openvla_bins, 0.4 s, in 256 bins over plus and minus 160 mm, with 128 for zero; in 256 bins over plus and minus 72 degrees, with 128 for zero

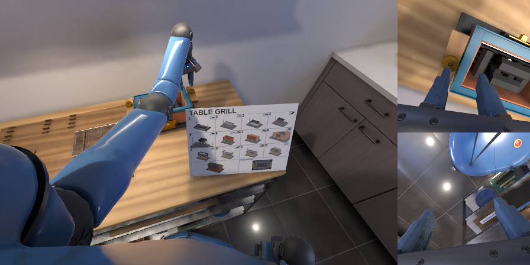R 242 429 616, 0 59 81, -97 -19 14, 94. L -61 -223 820, 0 59 81, -88 39 -29, 42. Base. Camera 1589, 0 -59 -81

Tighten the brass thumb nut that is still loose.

128 128 128 128 128 128 255 123 128 125 128 88 74 114 128 128 128
